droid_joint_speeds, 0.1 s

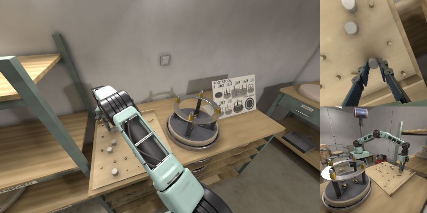R joints -25 63 -10 51 10 66 29, 658 240 47, 1 0 -100, 21 98 0, 28. Torso joints 351. Base. Camera 2 108 680, 75 -25 -61, -31 -95 0

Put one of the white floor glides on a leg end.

[0.01, -0.20, -0.01, 0.06, -0.02, 0.14, -0.01, 1.00, 0.001, 0.000, 0.000, 0.00]
